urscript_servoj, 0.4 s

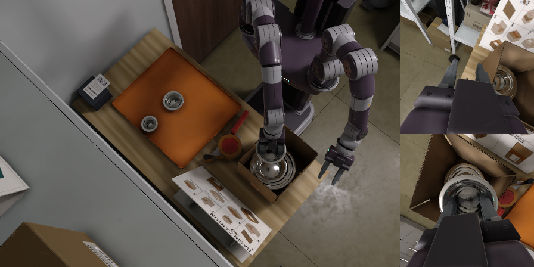R joints -49 38 17 68 0 40 10, 431 236 1090, 20 22 -96, 64 -77 -5, 57. L joints 59 -6 55 105 -68 -35 33, 369 468 1095, 74 19 -65, 26 -97 1, 45. Torso joints 808. Base. Camera 853 399 2649, -17 -26 -95, -69 72 -7
servoj([-0.8537, 0.6674, 0.2880, 1.1782, -0.0075, 0.7054, 0.1758]) # right
rq_move(102) # right
servoj([1.0221, -0.1119, 0.9567, 1.8410, -1.1920, -0.6052, 0.5758]) # left
rq_move(134) # left
set_torso([0.808])
set_base([0.000, 0.000, 0.0000])

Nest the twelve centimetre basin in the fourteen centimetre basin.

servoj([-0.8889, 0.9101, 0.2825, 1.0079, -0.0011, 0.6284, 0.1832]) # right
rq_move(0) # right
servoj([1.0219, -0.1132, 0.9561, 1.8429, -1.1931, -0.6061, 0.5763]) # left
set_base([0.000, 0.000, 0.0001])
